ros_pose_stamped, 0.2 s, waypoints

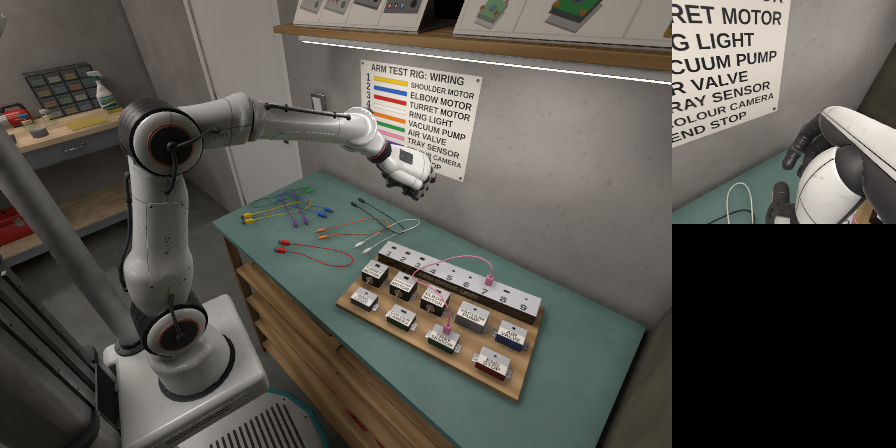R 747 83 213, 27 34 -90, 74 -67 -2, 8, tips 25 46 155, 25 88 157, 9 62 105, -14 57 94, -30 55 84. Base. Camera 156 -547 731, 38 70 -60, 85 -52 -7
pose: {position: {x: 0.7471, y: 0.0828, z: 0.2134}, orientation: {x: -0.891, y: -0.395, z: -0.199, w: 0.102}}
gripper: {position: 0.0081}
thumb: {thumb_x: 0.0247, thumb_y: 0.0456, thumb_z: 0.1547}
index: {index_x: 0.0253, index_y: 0.0882, index_z: 0.1566}
middle: {middle_x: 0.0089, middle_y: 0.0617, middle_z: 0.1051}
ring: {ring_x: -0.0140, ring_y: 0.0573, ring_z: 0.0936}
little: {little_x: -0.0304, little_y: 0.0554, little_z: 0.0845}
base: {forward: 0.0000, left: 0.0000, turn_left: 0.000}

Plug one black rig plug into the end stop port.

pose: {position: {x: 0.7475, y: 0.1297, z: 0.2149}, orientation: {x: -0.836, y: -0.490, z: -0.216, w: 0.123}}
thumb: {thumb_x: 0.0248, thumb_y: 0.0454, thumb_z: 0.1548}
index: {index_x: 0.0253, index_y: 0.0881, index_z: 0.1566}
middle: {middle_x: 0.0088, middle_y: 0.0616, middle_z: 0.1051}
ring: {ring_x: -0.0141, ring_y: 0.0571, ring_z: 0.0934}
little: {little_x: -0.0303, little_y: 0.0554, little_z: 0.0844}
base: {forward: 0.0001, left: -0.0001, turn_left: 0.000}
